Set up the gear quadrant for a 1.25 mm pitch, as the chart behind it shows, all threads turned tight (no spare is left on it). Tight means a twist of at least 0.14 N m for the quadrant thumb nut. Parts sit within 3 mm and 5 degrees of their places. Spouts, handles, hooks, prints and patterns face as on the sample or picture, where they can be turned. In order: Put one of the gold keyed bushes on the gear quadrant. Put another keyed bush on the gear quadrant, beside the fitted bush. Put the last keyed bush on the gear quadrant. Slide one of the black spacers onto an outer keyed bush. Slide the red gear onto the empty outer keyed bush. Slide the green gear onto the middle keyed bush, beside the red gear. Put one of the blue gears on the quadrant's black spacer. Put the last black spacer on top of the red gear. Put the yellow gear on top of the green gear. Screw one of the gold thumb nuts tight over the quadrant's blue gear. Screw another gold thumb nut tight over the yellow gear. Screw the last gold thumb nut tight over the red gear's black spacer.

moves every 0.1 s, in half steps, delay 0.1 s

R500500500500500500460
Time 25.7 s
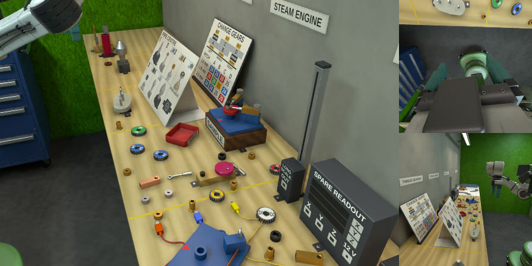C532 R388583542500600500554500416094e411543465

R502496498500500500460
R508492497500502500460
R517506492
R527532488500504500500
R534560483500508500460
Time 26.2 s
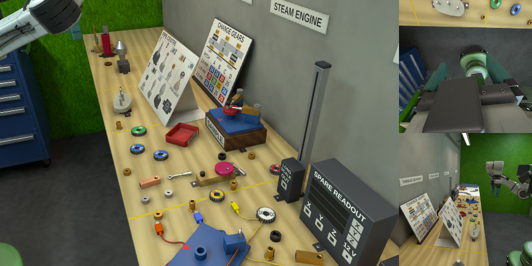C532 R390584541500600500553500415085e411545463

R540578482500508500460
R542588480500508500460
R542590480500510500500
R542592480500510498500
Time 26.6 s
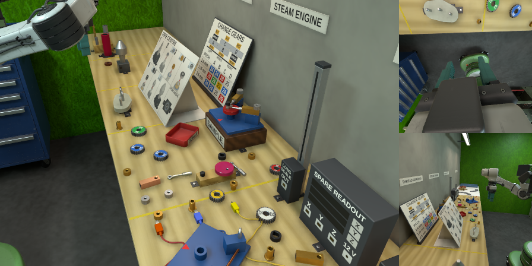C532 R398598538500600500548500412054e413554458

R544592480500510498500
R542592482500510500500
R542590480500510500500
R542590480500508500500
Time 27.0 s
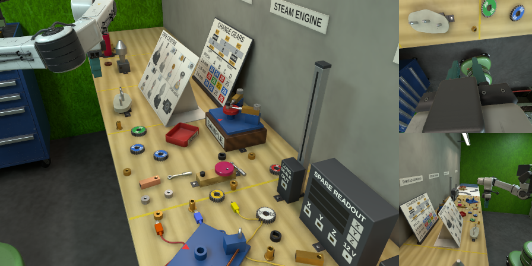C532 R407618534500600500541500409032e414566452

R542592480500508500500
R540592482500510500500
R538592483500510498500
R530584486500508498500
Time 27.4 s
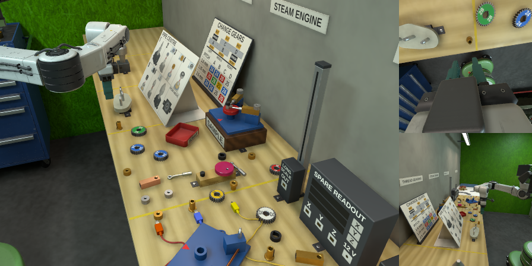C532 R416638530499600500535500406032e413578447

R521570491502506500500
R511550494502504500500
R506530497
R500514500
